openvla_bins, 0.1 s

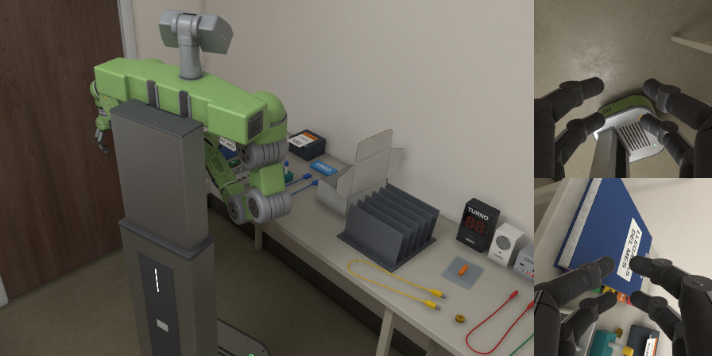R -216 -130 2108, 1 -6 100, 15 -99 -6, 12, tips 18 -14 147, 18 14 147, -18 14 147, -18 -14 146. L -621 -125 2145, -2 84 55, 86 -26 43, 33, tips 18 25 147, 18 -25 147, -18 -25 147, -18 25 147. Base. Camera 1198, 2 -83 -55

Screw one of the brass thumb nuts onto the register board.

128 128 128 128 128 128 25 128 128 128 128 128 128 128 128 128 128 128 128 128 128 129 128 128 128 68 128 128 128 128 128 128 128 128 128 128 128 128 128 127 128
